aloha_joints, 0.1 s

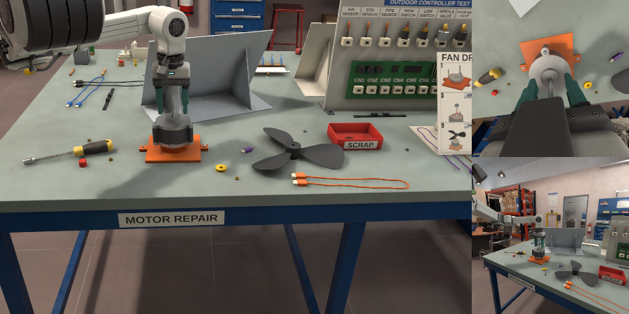R joints -46 68 87 92 -68 -93 -56, 812 -28 1009, 0 0 -100, 21 -98 0, 56. Torso joints 566. Base. Camera -211 -298 1479, 86 8 -51, 11 -99 4
[-0.807, 1.179, 1.516, 1.598, -1.178, -1.627, -0.985, 0.59, 0.566, 0.000, 0.000, 0.000]

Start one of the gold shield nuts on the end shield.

[-0.803, 1.226, 1.475, 1.629, -1.230, -1.678, -1.005, 0.59, 0.565, 0.000, 0.000, 0.000]
